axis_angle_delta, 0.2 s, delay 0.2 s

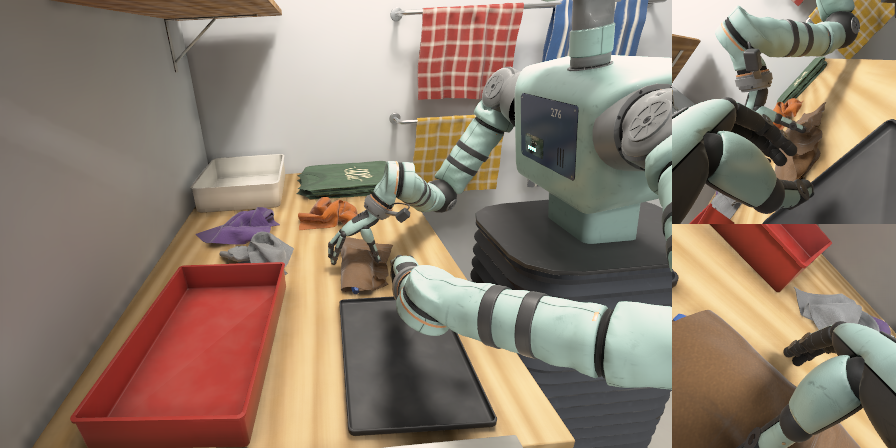R 479 -44 809, 1 7 -100, 100 -6 0, 81, tips 12 -10 103, 18 89 104, 4 90 105. L 412 131 842, 3 -50 -86, -4 86 -50, 24, tips 12 -21 104, 18 -58 105, 4 -58 105. Base. Camera 551 714 1258, -4 -90 -43, -100 7 -5

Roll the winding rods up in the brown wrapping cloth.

right position: 0.0 0.1 2.0; rotation: -0.81 0.58 -0.02 0.1; thumb: 0.0 0.0 0.0; index: 0.0 0.0 0.1; middle: 0.0 0.0 0.0
left position: 0.0 0.0 0.0; thumb: 0.1 0.0 0.0; index: 0.0 0.0 0.0; middle: 0.0 0.0 0.0
base: 0.0 0.0 0.0
